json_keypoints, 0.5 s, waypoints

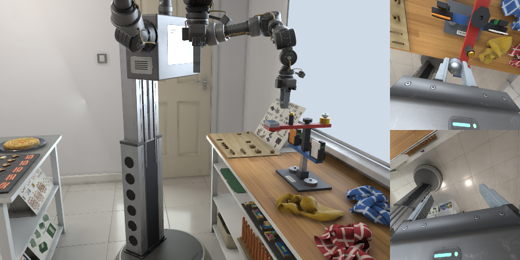R 460 -421 557, 0 0 -100, 48 -88 0, 110. L 576 164 360, 0 0 -100, 65 -76 0, 29. Base. Camera 955 -1287 629, -48 84 -26, 86 50 0
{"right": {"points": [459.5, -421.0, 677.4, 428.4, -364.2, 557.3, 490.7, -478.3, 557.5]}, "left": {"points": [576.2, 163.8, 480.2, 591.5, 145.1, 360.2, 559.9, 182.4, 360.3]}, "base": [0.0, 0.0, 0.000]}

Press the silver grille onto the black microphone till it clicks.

{"right": {"points": [459.4, -420.2, 677.6, 428.2, -363.3, 557.5, 490.5, -477.4, 557.7]}, "left": {"points": [594.2, 152.5, 482.4, 600.9, 144.7, 362.4, 588.0, 160.0, 362.3]}, "base": [0.1, 0.0, 0.000]}
